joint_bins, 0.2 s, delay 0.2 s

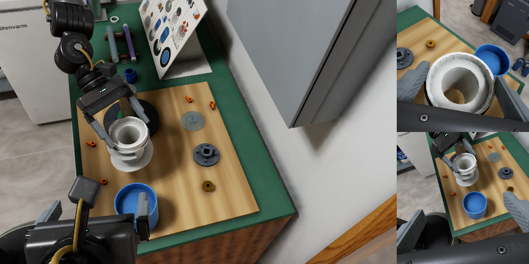R joints 83 50 -57 123 -65 22 -97, 453 -132 390, 2 76 -65, 100 0 3, 110. L joints 70 55 -95 133 -21 -33 -95, 471 134 200, 51 -63 -59, -78 -63 0, 91. Torso joints 819. Camera 541 -329 837, 12 57 -81, 99 -12 6

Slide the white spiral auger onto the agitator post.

128 128 128 128 128 128 128 255 153 136 133 123 111 154 146 189 127
